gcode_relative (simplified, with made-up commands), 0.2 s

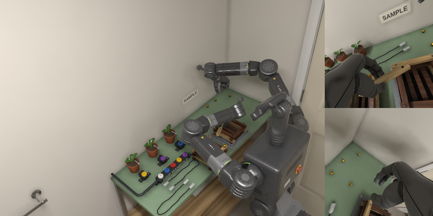R 536 -323 240, -2 2 -100, -5 -100 -2, 26, tips 15 27 125, 24 67 126, 7 68 126, -10 41 66, -21 39 59. L 395 -150 149, 6 -19 -98, -96 -27 -1, 12, tips 15 -34 125, 24 -61 125, 7 -60 126, -10 -43 56, -22 -42 50. Base. Camera -375 939 1391, 59 -51 -63, -71 -70 -10

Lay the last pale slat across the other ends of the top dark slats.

T1 G91 G1 X0.0 Y0.0 Z0.0 A0.0 B0.0 C0.0 S26.1
T2 G91 G1 X-22.2 Y-41.1 Z-3.5 A-0.1 B0.0 C-7.5 S0.0
